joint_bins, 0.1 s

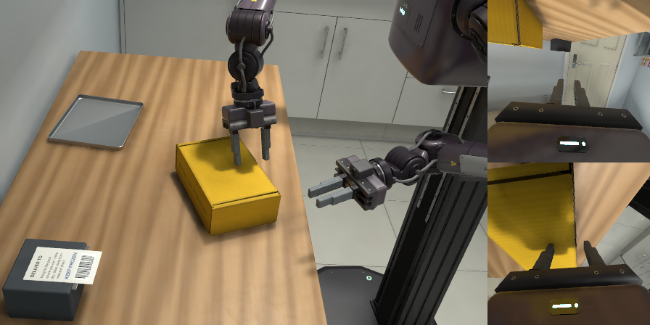R joints 82 15 -105 85 -57 7 54, 441 55 95, -12 32 -94, -96 -28 3, 58. L joints -41 30 -41 122 69 6 14, 338 248 141, 93 33 -13, -34 94 -3, 20. Torso joints 846. Base. Camera 631 1021 784, -14 -80 -58, -99 11 10

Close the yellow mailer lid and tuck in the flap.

127 127 127 125 128 130 127 136 128 128 128 128 128 128 128 46 128 128 128 128
